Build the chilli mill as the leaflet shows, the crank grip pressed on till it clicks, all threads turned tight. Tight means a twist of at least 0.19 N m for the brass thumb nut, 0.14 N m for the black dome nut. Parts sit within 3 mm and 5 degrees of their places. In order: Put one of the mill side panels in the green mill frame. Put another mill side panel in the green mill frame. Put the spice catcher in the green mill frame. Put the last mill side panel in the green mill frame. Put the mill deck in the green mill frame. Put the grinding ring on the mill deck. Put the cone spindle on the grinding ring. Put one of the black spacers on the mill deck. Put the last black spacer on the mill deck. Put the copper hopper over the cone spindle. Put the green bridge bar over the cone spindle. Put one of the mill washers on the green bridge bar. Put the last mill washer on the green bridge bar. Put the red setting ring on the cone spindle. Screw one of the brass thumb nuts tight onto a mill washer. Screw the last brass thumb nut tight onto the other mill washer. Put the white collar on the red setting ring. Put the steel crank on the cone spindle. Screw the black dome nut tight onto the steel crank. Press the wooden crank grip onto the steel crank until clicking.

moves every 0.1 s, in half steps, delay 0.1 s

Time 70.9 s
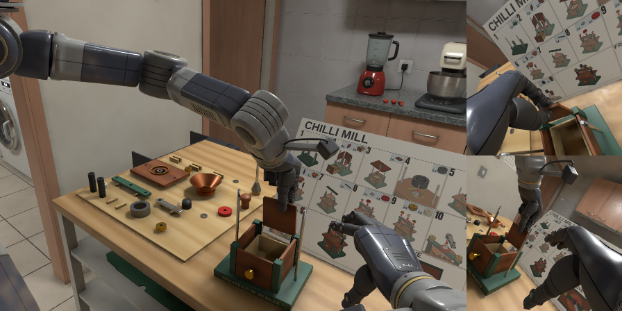C523 R544590355483575563500436576096t515488623i521606624m504606625r487607622l472604602e485567277 L527590398503600501457502410000t514462625i524449626m506445625r490457556l478458551e461534431

L499498498500500500500
hold
Lt506479492i499505498m499508496
hold
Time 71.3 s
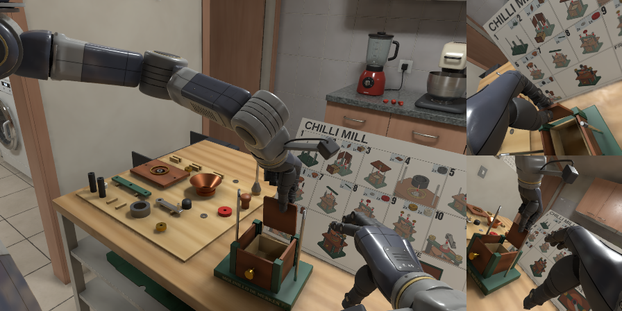C523 R544590355483575563500436576096t515488623i521606624m504606625r487607622l472604602e485567277 L527590398504600501457502410000t514462625i524449626m506445625r490457556l478458551e461534431

hold
hold
L498498501
L500494500501500502500
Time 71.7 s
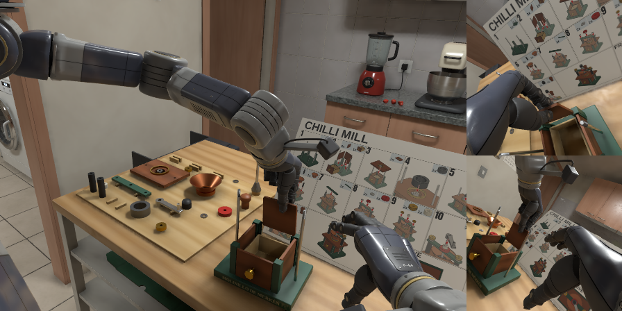C523 R544590355483575563500436576096t515488623i521606624m504606625r487607622l472604602e485567277 L527590398504600501457502410000t514462625i524449626m505445625r490457556l478458551e461534431

L500494500500500504500
L498498501
L497502502501502502500
L497504502
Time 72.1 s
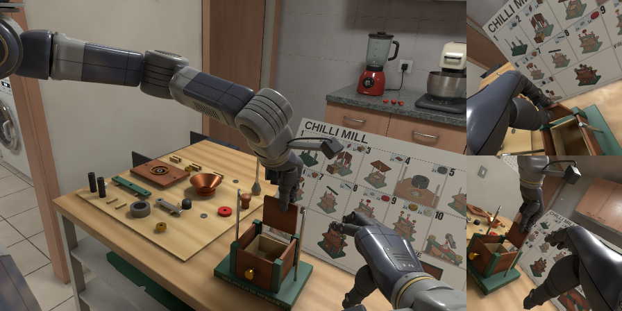C523 R544590355483575563500436576096t515488623i521606624m504606625r487607622l472604602e485567277 L527589398501600501457501410000t515462625i524449626m505445625r490457556l478458551e461534431

L498508501500500500500
L498510501
L498498501
L500498500
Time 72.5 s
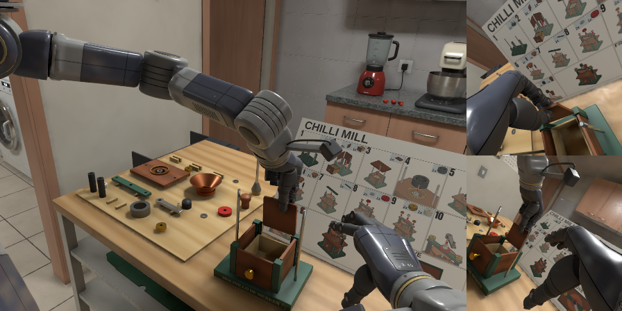C523 R544590355483575563500436576096t515488623i521606624m504606625r487607622l472604602e485567277 L527590398501600501456502410000t514462625i524449626m505445625r490457556l478458551e461534431

L500500500
hold
hold
hold
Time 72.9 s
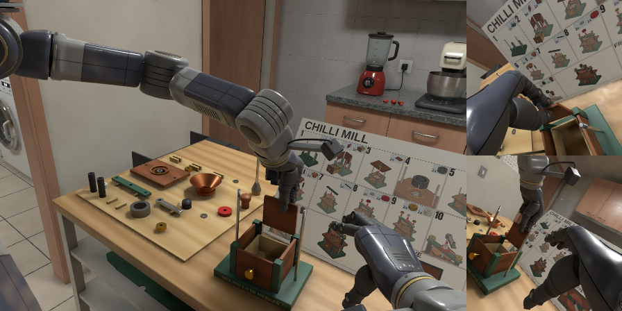C523 R544590355483575563500436576096t515488623i521606624m504606625r487607622l472604602e485567277 L527590398501600501456502410000t514462625i524449626m505445625r490457556l478458551e461534431

hold
L497498499
L497494499
L496496500
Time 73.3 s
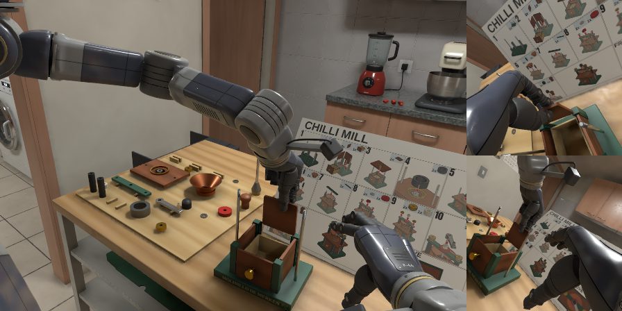C523 R544590355483575563500436576096t515488623i521606624m504606625r487607622l472604602e485567277 L527590398501600501456501410000t514462625i524449626m505445625r490457556l478458551e461534431

L496500500
L497504502
L497506502
L496508500
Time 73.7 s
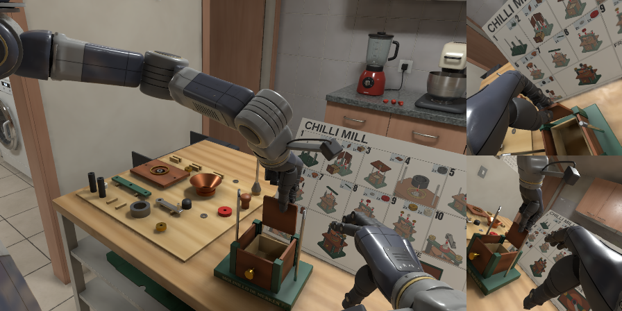C523 R544590355483575563500436576096t515488623i521606624m504606625r487607622l472604602e485567277 L527590398501600501456501410000t514462625i524449626m505445625r490457556l478458551e461534431

L497510499
hold
L500498500
hold
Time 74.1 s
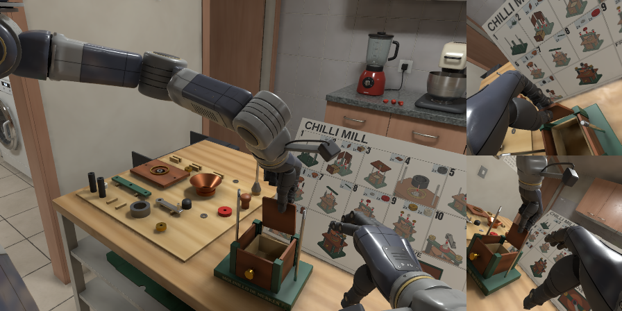C523 R544590355483575563500436576096t515488623i521606624m504606625r487607622l472604602e485567277 L527590399501600501456502410000t514462625i524449626m505445625r490457556l478458551e461535431

hold
hold
hold
hold
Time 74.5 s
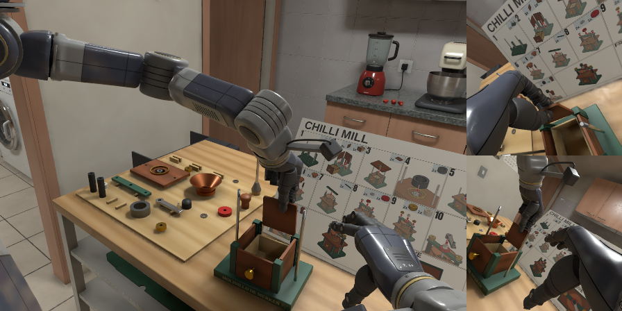C523 R544590355483575563500436576096t515488623i521606624m504606625r487607622l472604602e485567277 L527590398501600501456502410000t514462625i524449626m505445625r490457556l478458551e461535431

L497496499
L499492498
L499492498503498501500
L496494498507494503500
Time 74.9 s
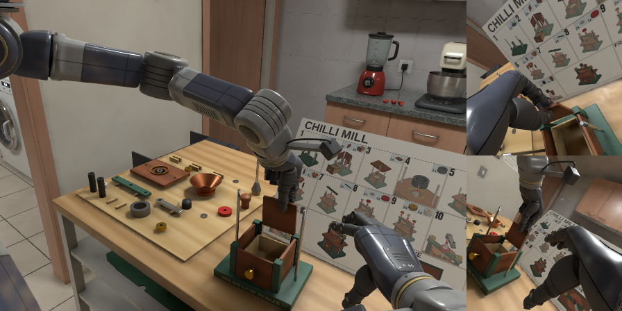C523 R544590355483575563500436576096t515488623i521606624m504606625r487607622l472604602e485567277 L527590398501600501456501410000t515462625i524449626m505445625r490457556l478458551e461534431

L496496498509490504500
L498496497510490505500
L498496497508492505500
L496496498504496502500
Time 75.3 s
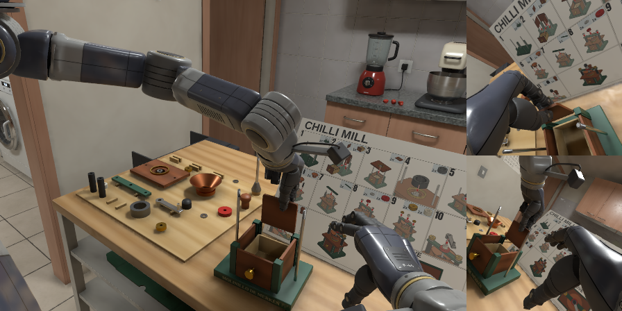C523 R544590355483575563500436576096t515488623i521606624m504606625r487607622l472604602e485567277 L527589398498600507462506408000t515462625i524449626m505445625r490457556l478458551e464534426

L496498500503498501500
hold
hold
hold
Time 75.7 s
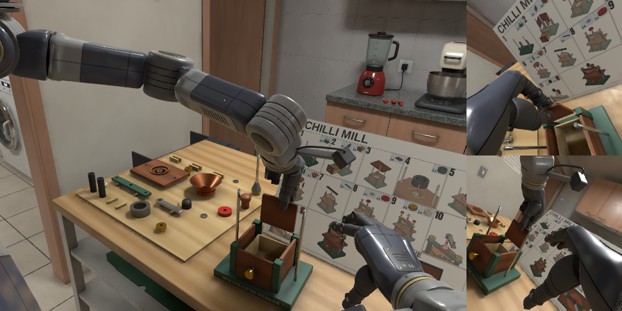C523 R544590355483575563500436576096t515488623i521606624m504606625r487607622l472604602e485567277 L527588397496599510464508407000t515462625i524449626m505445625r490457556l478458551e465533424

hold
L497500502497500499500
L498502504497502499500
L496502505497502499500
L495504503
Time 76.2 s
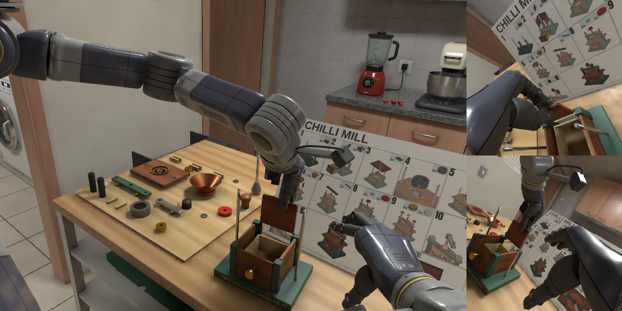C523 R544590355483575563500436576096t515488623i521606624m504606625r487607622l472604602e485567277 L527589398496600508463506407000t515462625i524449626m505445625r490457556l478458551e464534424

L497506502t505478491
L497506499
L497506499
L498506501
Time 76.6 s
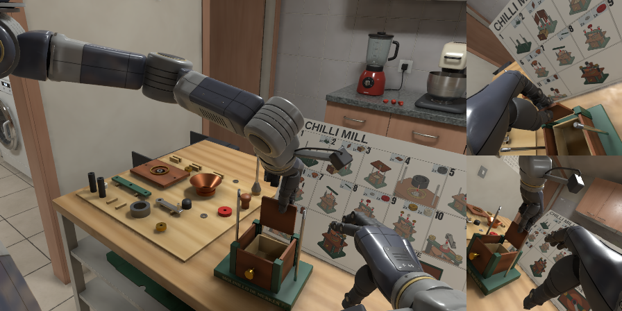C523 R544590355483575563500436576096t515488623i521606624m504606625r487607622l472604602e485567277 L527590398496600508463506407000t515461625i524448626m505445625r490457556l478458551e464534425

L497504502
hold
hold
hold
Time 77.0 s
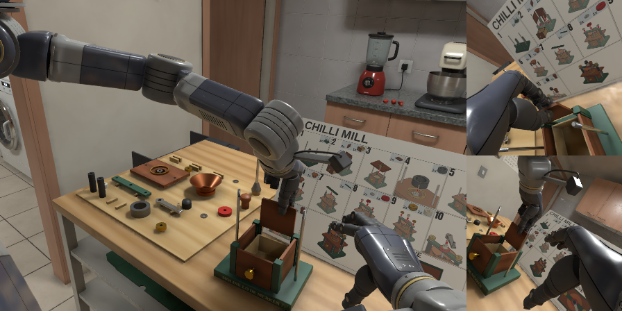C523 R544590355483575563500436576096t515488623i521606624m504606625r487607622l472604602e485567277 L527591398496600508463506407000t515461625i524448626m505445625r490457556l478458551e464535425

L498514501
L498530501
L497544502499500498500
L497552502e498520492
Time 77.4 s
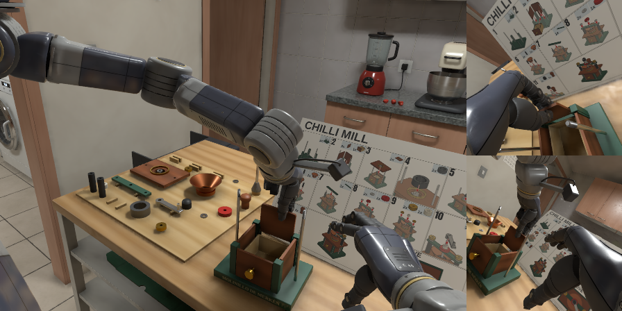C523 R544590355483575563500436576096t515488623i521606624m504606625r487607622l472604602e485567277 L527596398497600508463506407000t515461625i524448626m505445625r490457556l478458551e463537424

L497548502
L496538500
L496526500
L497514499t503484494i499505498m500507496
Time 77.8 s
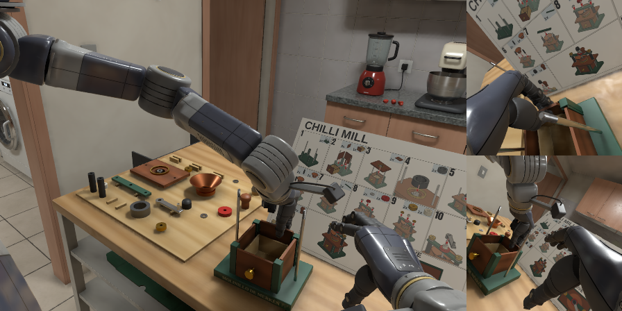C523 R544590355483575563500436576096t515488623i521606624m504606625r487607622l472604602e485567277 L526606398497600508463506407000t515461625i524448626m505445625r490457556l478458551e463541423

L497506499t501494499i500502500m500502499
Lt500501500i500499500m500499500
Lt500502500i500497501m500498500
Lt501503500i500496501m500497500
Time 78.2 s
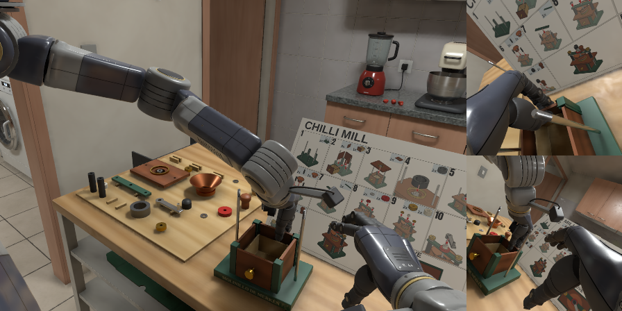C523 R544590355483575563500436576096t515488623i521606624m504606625r487607622l472604602e485567277 L527607398497600508463506407001t514463625i524448626m505445625r490457556l478458551e462542423

Lt501503500i500494501m500496500
Lt501506499i500491498m500493500r500502504l500501504
Lt500503499i500488500m501496500r500501504l500501503
Lr500502507l501502506
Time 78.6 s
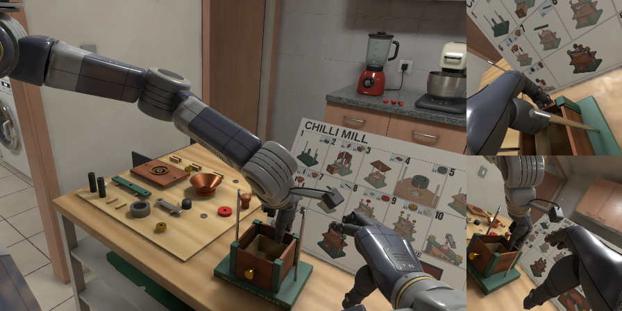C523 R544590355483575563500436576096t515488623i521606624m504606625r487607622l472604602e485567277 L527607398497600507463506407012t515468625i524443627m505439625r490458558l478459553e462542423

Li500498499l500500503
Li500502499r500500504l500500503
Lr500500502l500500502
Lr500500502
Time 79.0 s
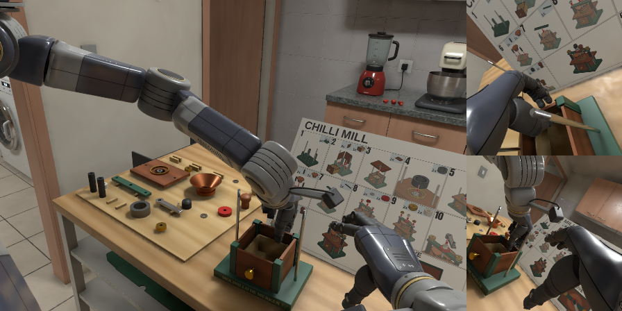C523 R544590355483575563500436576096t515488623i521606624m504606625r487607622l472604602e485567277 L526607398497600507463506407016t515469624i524437625m506438625r490460563l478460557e462542423

hold
Lr500500502l501500501
L497494502
L497472502
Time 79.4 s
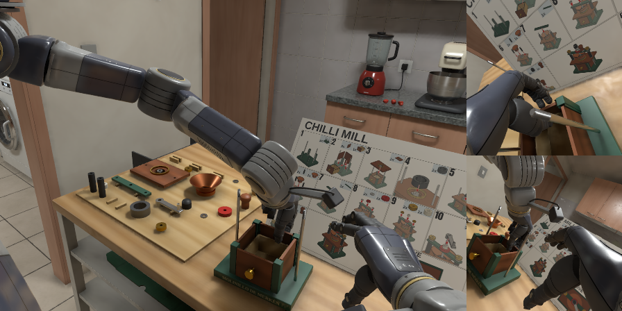C523 R544590355483575563500436576096t515488623i521606624m504606625r487607622l472604602e485567277 L526607398497600508463506407016t515469624i524438625m506438625r490460566l478460559e462542423

L498454501l500501501
L498464501
hold
hold
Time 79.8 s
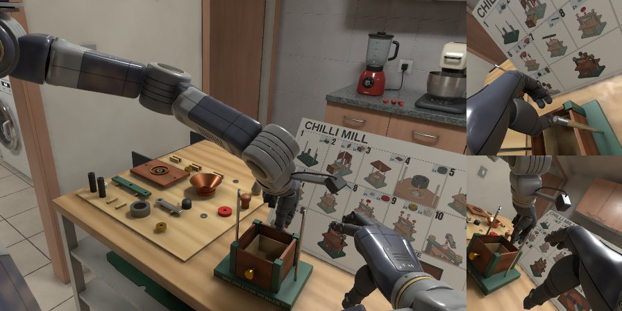C523 R544590355483575563500436576096t515488623i521606624m504606625r487607622l472604602e485567277 L527601398497600507463506407016t515469624i524438625m506438625r490460566l478461560e463540424

hold
Lt500502501i500497501l501500500
Lt500517503i501479501m500488502r500501505l501500501
Lt499540499i500460496m500465499r499491528l501500515
Lt499555488i499447487m499446491r496455547l497480540
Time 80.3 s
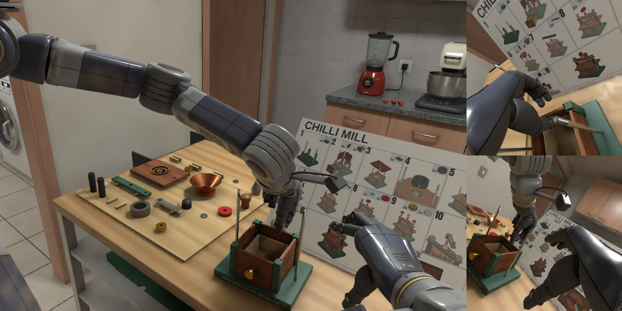C523 R544590355483575563500436576096t515488623i521606624m504606625r487607622l472604602e485567277 L527601398497600507463506407035t514478626i525426627m506431626r490460570l479461561e463540424

Lt500549481i497456483m498447482r496421536l492438539
Lt500531482i497473486r499420509l489417508
Lt501513490i498487491m499484490r500451490l493436485
Lt501504495r501481491l498471480
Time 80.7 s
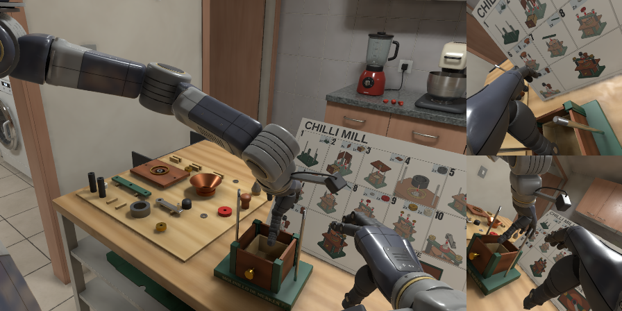C523 R544590355483575563500436576096t515488623i521606624m504606625r487607622l472604602e485567277 L527601398497600507463506407096t514534609i522374610m505373610r487380611l470392598e463540424

Lr500494496l501492491
L497482502l501496496e504486502
L497456502l500498498e504472510
L497428502499502498500
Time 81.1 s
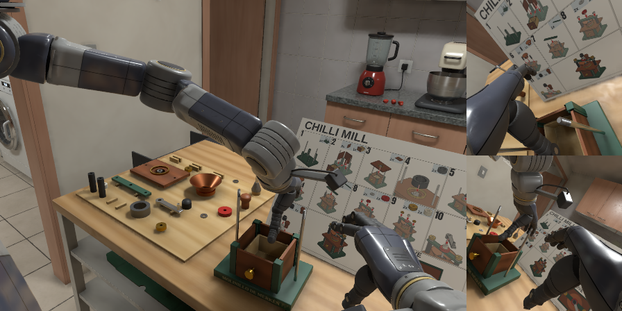C523 R544590355483575563500436576096t515488623i521606624m504606625r487607622l472604602e485567277 L527598398497600508463506407096t515536606i521371607m504370609r487369605l469375583e463539424

L494410501
L487408510500502500500t500494507i500508507m500508507r500509507l502506508
L479418523498504501500t500488511i500512510m500512510r500512510l503509511e493462530
L466440537498504501500t500489509i500512510m500512510r500512510e478470549
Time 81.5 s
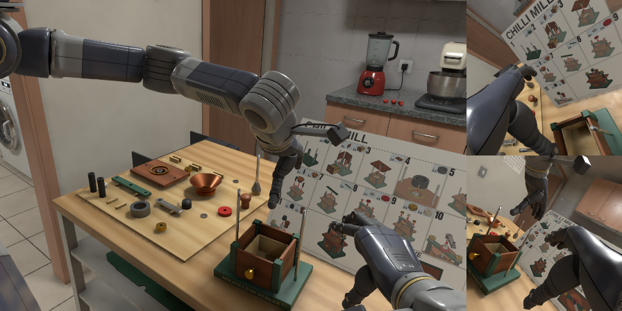C523 R544590355483575563500436576096t515488623i521606624m504606625r487607622l472604602e485567277 L526581399498600507462506408096t515535607i521372609m504371610r487371606l470376585e463531428

L451466554500506500500t500492506i500506504m499506504r500505504l501504504e466468563
L441492564499506498500t500499502i500501501m499501500r500503502l500503503e452472574
L434514571497506499500t500501499i500503501m500502500e436494579
L433526574498506501500i500501501m500501501e427512576
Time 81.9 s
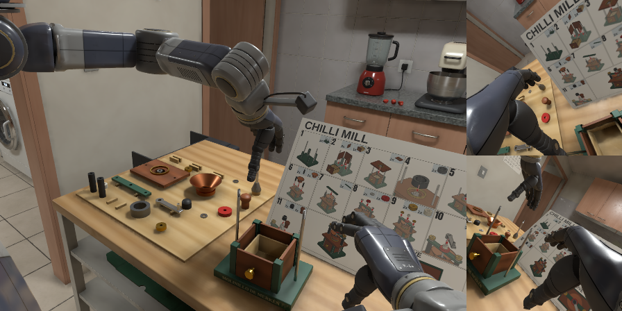C523 R544590355483575563500436576096t515488623i521606624m504606625r487607622l472604602e485568277 L516573410499600507458505410096t515523617i521383617m504382619r487382615l472385595e455524442

L433530574498504501500t500499499e425514565
L434532571500504500500t500497501i500501500m500499500
L434530571499506498500t500492504i500505502m500503501
L434530571t500499501i500501500m500501500e404512550
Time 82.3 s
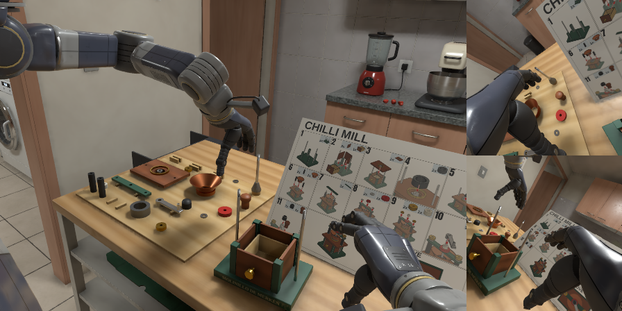C523 R544590356483575563500436576096t515488623i521606624m504606625r487607622l472604602e485567277 L500581428499600505453504412096t515523617i521385618m504383619r487383615l472386596e438527458

L434530571500504500500i500498499e403504541
L435530570500506500500i500497499m500499500e397500535
L435530570497506499500m500499500e391502525
L435530573497504499500e390498516
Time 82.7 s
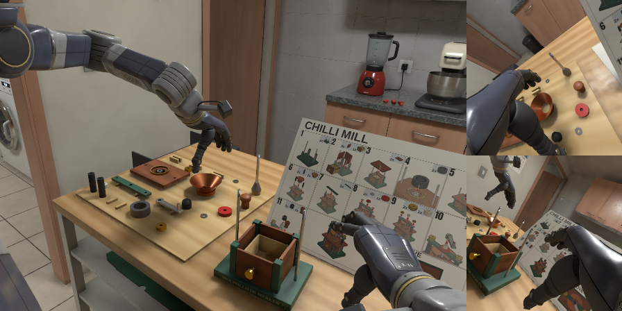C523 R544590356483575563500436576096t515488623i521606624m504606625r487607622l472604602e485567277 L486588444500600504450504414096t515522618i521384618m504384620r487383615l472386596e415528468

L435530573500504500500e390496509
L434530571500504500500e396496498
L435530570499504498500e400490491
L435528570499506498500e403486484
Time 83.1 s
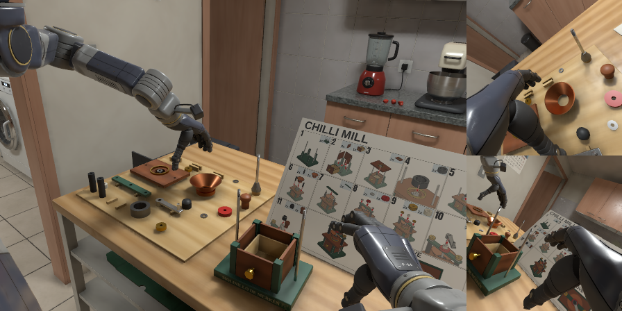C523 R544590356483575563500436577096t515488623i521606624m504606625r487607622l472604602e485567277 L473594458500600503447503415096t515522617i521384618m504384620r487383615l472386596e390527470

L434528571e412488479
L434530571500504500500e422488475
L436530572499506498500e432486474
L439528568499504498500e446482477
